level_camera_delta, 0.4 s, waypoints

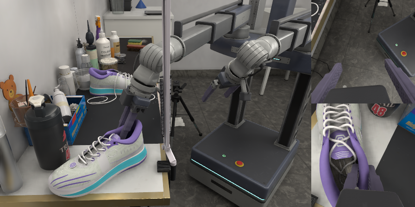R -98 411 565, -40 91 -11, -42 -8 90, 17. L 214 387 756, -18 81 56, 94 -2 33, 80. Camera 479, 0 48 88, 100 0 0

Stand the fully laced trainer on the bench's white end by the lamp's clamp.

R500500500500500500520 L500500500500500500501
